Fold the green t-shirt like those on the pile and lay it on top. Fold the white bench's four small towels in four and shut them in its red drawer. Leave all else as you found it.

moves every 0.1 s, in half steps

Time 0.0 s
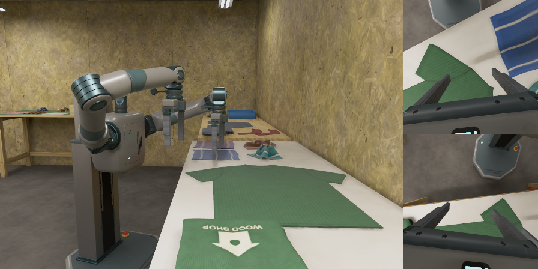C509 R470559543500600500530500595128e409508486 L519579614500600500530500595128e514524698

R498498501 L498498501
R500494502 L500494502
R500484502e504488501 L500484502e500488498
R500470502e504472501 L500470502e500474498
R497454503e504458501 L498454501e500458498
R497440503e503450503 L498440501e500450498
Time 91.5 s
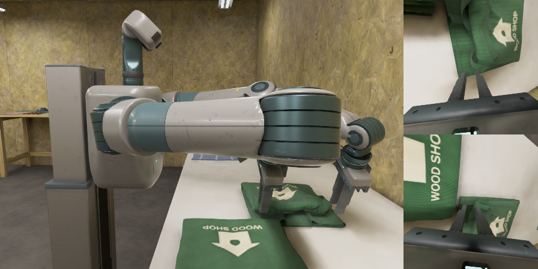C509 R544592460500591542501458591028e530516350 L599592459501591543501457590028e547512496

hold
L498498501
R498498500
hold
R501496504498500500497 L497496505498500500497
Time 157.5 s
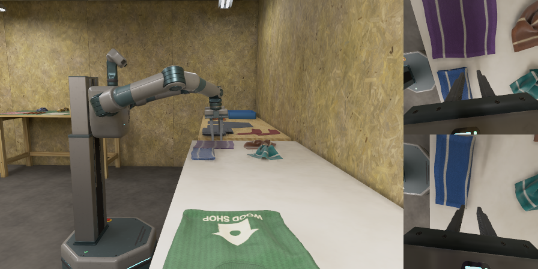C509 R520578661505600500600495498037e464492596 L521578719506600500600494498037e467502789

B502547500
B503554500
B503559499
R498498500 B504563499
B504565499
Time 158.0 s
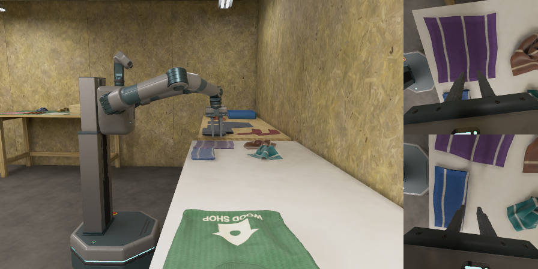C509 R521578691505600500600495498037e466492626 L522578749505600500600495498037e469502818

B504565499
B503563499
B503558500
B502552500
B502544500
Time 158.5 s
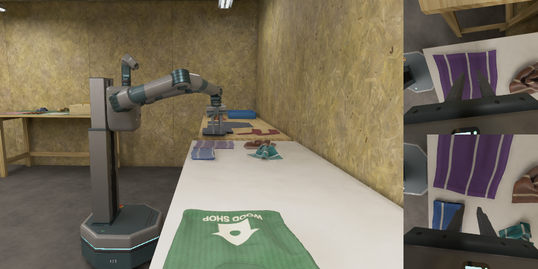C509 R523578722505600499600495498037e467492659 L524578780505600500600495498037e471502851

B502535499
B502524499
B501513500
hold
hold
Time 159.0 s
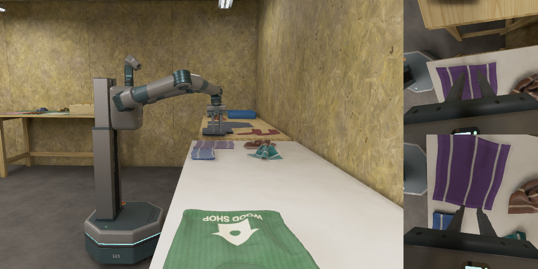C509 R524578736505600499600495497037e468492670 L525578794505600500600495498037e472502863

hold
hold
hold
hold
hold
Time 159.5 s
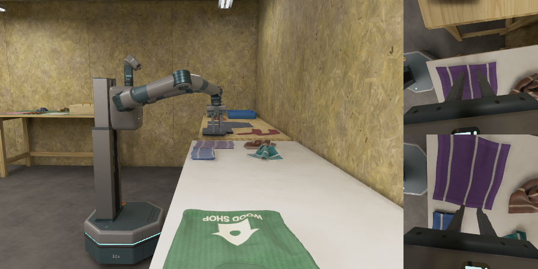C509 R524578735505600500600495497037e468492670 L525578794505600500600495498037e472502863

hold
R517504496501502504500 L519502497501502504500
R538510495500506508500 L540508496500506508500
R560522490501508513500 L568520492501508513500
R573532489500508515500 L583532490500510515500
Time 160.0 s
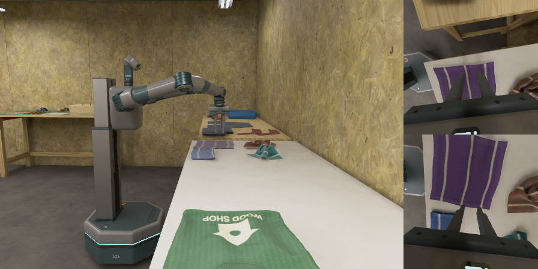C509 R529579735501600500600499495037e471496674 L531579793501600500600499495037e475505857

R575542488501506511500 L583542488501508513500
R569548488500504506500 L578548486
R560558490 L571558487501502502500
R552564490500502500500 L563564489
R541560492 L549562492
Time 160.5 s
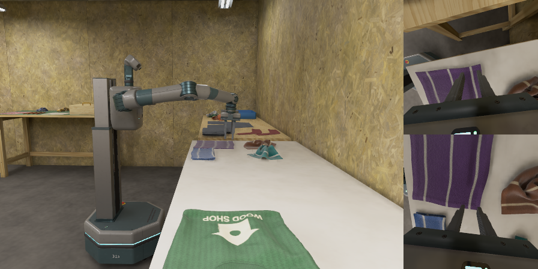C509 R544590732494600501599506492037e477509686 L548590791494600500599506492037e480517837

R528550495 L535550492
R515528498 L518530494
R504512499
L500502502
hold
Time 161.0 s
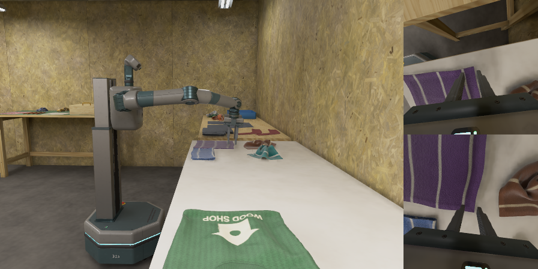C509 R548597732495600501599505491037e478514689 L553597790495600501600505492037e481522830

hold
L498498501
hold
R496498501
R495496503 L496496501
Le500496485
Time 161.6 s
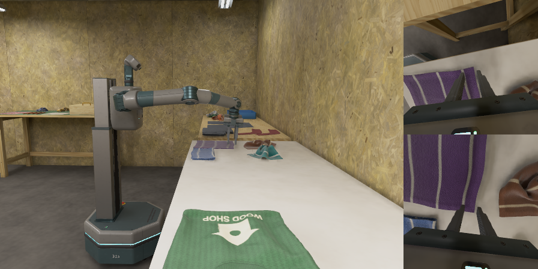C509 R548597732495600501599505491037e478514689 L553597790495600501600505492037e481522830

hold
hold
L496496501
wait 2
R498504500 L496504501
R496510499 L494510500
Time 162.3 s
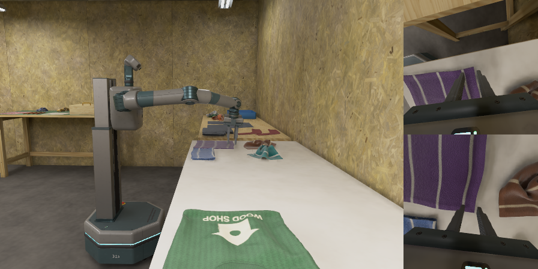C509 R548597732495600501599505491037e478514689 L553597790495600501600505492037e481521830

R496518499 L492518500
R496522499 L492522500
R496526499 L492526498
R495526497 L494526499
R495522497 L494522499
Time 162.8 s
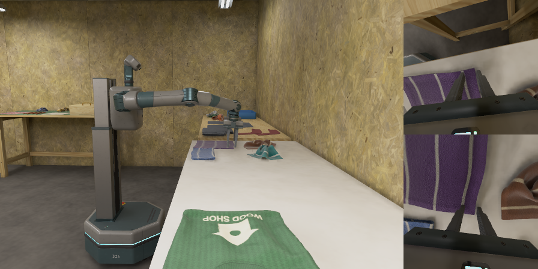C509 R548602732495600501599505491037e478517689 L552602790495600501600505492037e481524830

R497514497 L494516499
hold
R498502500
hold
hold
hold
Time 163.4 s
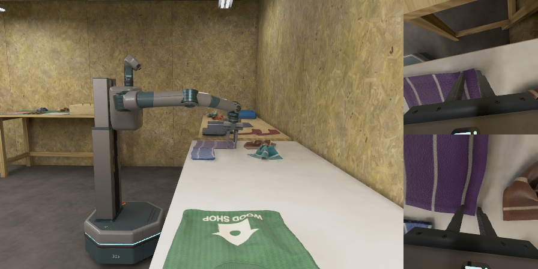C509 R548604731495600501599505491037e478518689 L552604789495600501600505492037e481525830

R492502500500500500490 L491502502500500500490
R487502501500500500481 L485502502500500500490
R483502502 L483500504500500500490
R483502502498500500491 L481502501500500500490
R481502501e497494495 L481502501500500500490
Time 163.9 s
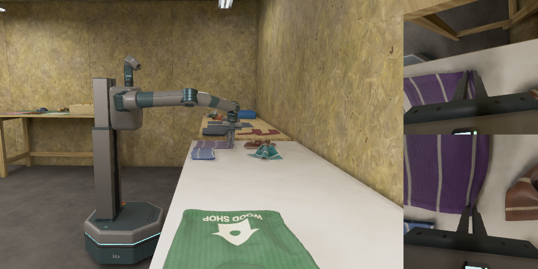C509 R546604732495600500599505491009e478518687 L550604789495600501600505492015e481524833

R483502502500500500495e497494495 L483502502500500500492
R483502502 L485502502500500500493
L487502501
hold
R494502500
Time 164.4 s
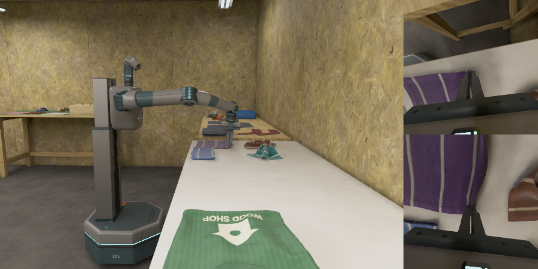C509 R544604732495600501599505491005e478516686 L548604790495600501600505492007e481523836

hold
hold
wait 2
R492484500498500493500 L491484502500500494500
R485464500497500487500 L484464504499500487500
R477448502499500481500 L476448504499500481500
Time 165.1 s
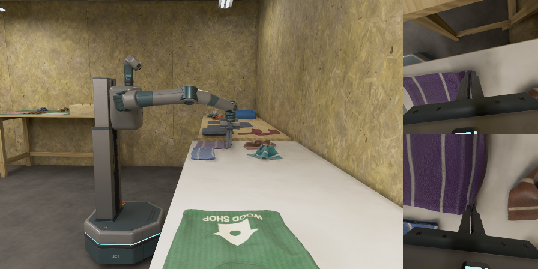C509 R543602732498600500600502491004e477513683 L547602790498600501600502492006e480521840

R468440504499498479500 L468440504497500479495
R462442503499500479500 L462442505497502481500
R460446504499500481500 L458446504497502481500e483456562
R455450505499500481500 L455450505497500481500e479452559
R449454506499500481500 L449454506497500481500
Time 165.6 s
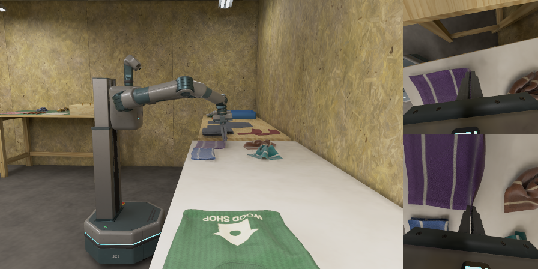C509 R536591733513599499599487491004e471500673 L540591790513599499599487491004e476510855

R443458506497500479500 L443458506497500481500
R440464508497500479500 L438464507499500481500
R438470507497500481500e473452477 L438470507499500481500
R436476507499500481500 L436476507499500481500
R435484506499500481500 L435482506497500481500
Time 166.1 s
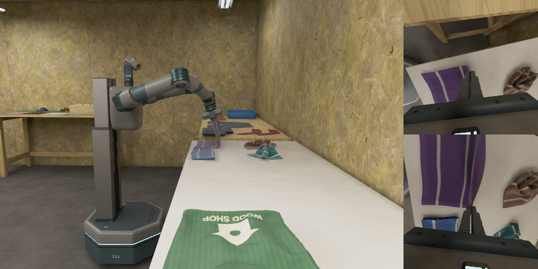C509 R524584734528596497596472492004e465489666 L528584792528596498596472492004e470502867

R432488508499500481500 L432490508497500481500
R432496508499500479500 L432496508497500479500
R435502506497500481500 L434502508499500479500e484494529
R436510507497500481500 L436510509499500479500e488498522
R439516505497500481500 L438516507499500481500
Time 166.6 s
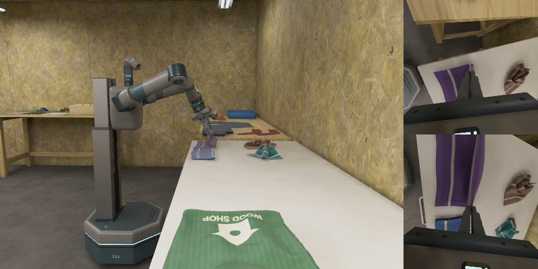C509 R510583735542591496591458492004e462485664 L514583793542591496590458492004e466500875

R441524506497500479500e513510516 L443524506499500481500
R445530507499500479500e518516519 L445530507499500481500
R449534506499500479500 L449534506499500479500
R453538505499500481500 L453538505497500479500
R458542504497500481500 L458542504497500479500
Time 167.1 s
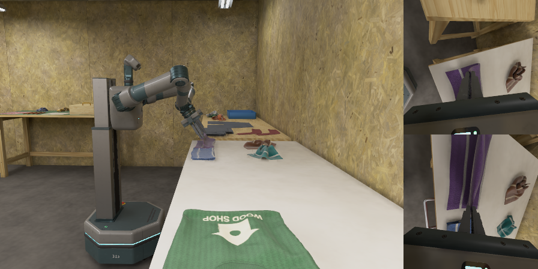C509 R499590736555584495583445493004e465488667 L503590794555584496583445493004e466505877

R464546503497500479500 L464546503497500479500
R470548503497500479500 L470550503499500479500
R477548502499500479500e533568539 L477548502499500479500
R485534500500500485500 L484534500
R491518502
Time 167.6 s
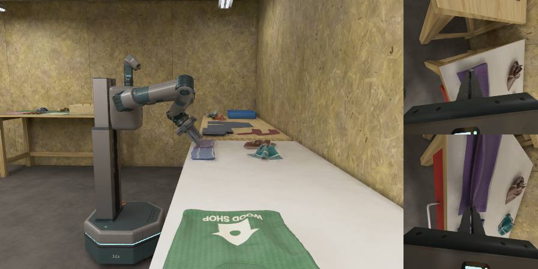C509 R493599737565576494575435494004e472501675 L497599795565576494575435493004e469518875

hold
hold
hold
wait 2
L500498500499500498500
R500498498
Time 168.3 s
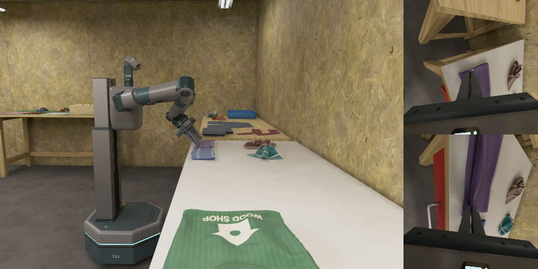C509 R493601737566575494574433494004e473502676 L497600795566575494574433494004e470519875

hold
L498500500
hold
hold
hold
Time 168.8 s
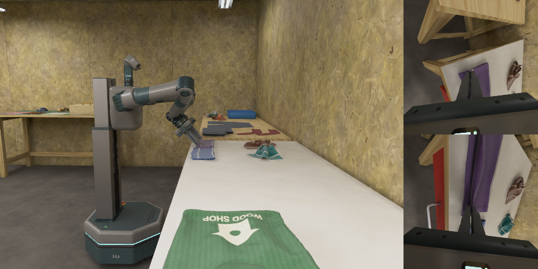C509 R493601737566574494574433494004e473502676 L497601795567574494574433494004e469520875

R500496500500500500510e499508496 L500494500500500500510
R500492498500500500518e497512487 L502490499500500500518
R502490499e496508483 L504488499
R502492499 L502492499
R490492500501500504500 L489492501500500506500
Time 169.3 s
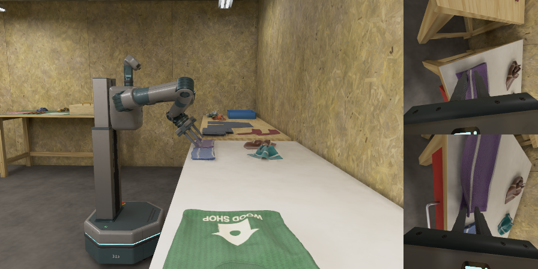C509 R493600736566575494574434494022e472503674 L497599795566574494574433494022e469519875

R474492504501500511500 L475494502503500513500
R460492504502500517500 L462492503502500517500e497470503
R455492505501500519500 L456490503501500519500
R453490505501500521500 L453488505501500519500
R458488504501500519500 L456488503501500519500
